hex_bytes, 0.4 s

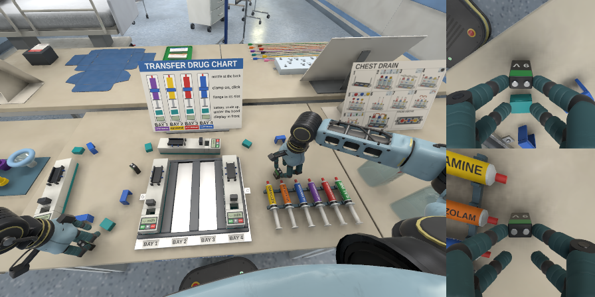R 229 563 339, 0 100 0, -34 0 94, 24, tips 19 -21 131, 19 20 131, -19 20 131, -19 -19 131. L -399 560 105, 7 99 14, -88 0 48, 23, tips 19 20 131, 19 -20 132, -19 -19 131, -19 19 131. Base. Camera 611, 0 79 61, 100 0 0

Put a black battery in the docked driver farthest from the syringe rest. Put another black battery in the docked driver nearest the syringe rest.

8067FF7AC800800800F4A8008E579480068A73A8006A27518009717407F07F97AD80980282CF348007617B58008E97938008D379F80072879F800800800
